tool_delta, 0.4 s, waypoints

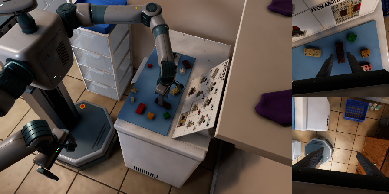R -308 844 251, 0 100 0, -34 0 -94, 128. L 114 1012 650, 0 100 0, -53 0 -85, 50. Base. Camera 1927, 1 84 55, 100 -1 0

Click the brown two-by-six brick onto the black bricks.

R500500500500500500500 L500500537 B500500500
